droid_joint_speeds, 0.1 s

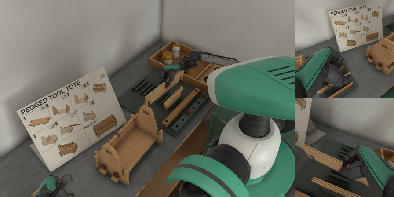R joints 39 62 -45 74 95 -43 -2, 555 -372 111, -1 42 -91, 100 3 0, 6, tips 15 36 126, 21 57 124, 4 57 122, -12 69 122, -28 71 110. L joints 64 90 -80 104 122 -36 -8, 439 336 194, -9 -49 -86, -98 17 0, 20, tips 15 -22 124, 15 -71 125, 6 -44 74, -10 -40 66, -21 -39 60. Torso joints 357. Base. Camera -96 566 1131, 45 -55 -70, -77 -63 0

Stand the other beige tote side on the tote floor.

[0.08, 0.14, 0.03, 0.26, -0.05, -0.16, 0.18, 1.00, 0.000, 0.000, 0.000, 0.000, 0.000, 0.000, 0.000, 0.000, 0.000, 0.000, 0.000, 0.000, 0.000, 0.000, 0.000, 0.00, 0.00, 0.00, 0.00, 0.00, 0.00, 0.00, 0.79, 0.000, 0.000, 0.000, 0.000, 0.000, 0.000, 0.000, 0.000, 0.000, 0.000, 0.000, 0.000, 0.000, 0.000, 0.000, 0.000, 0.000, 0.000, 0.00]
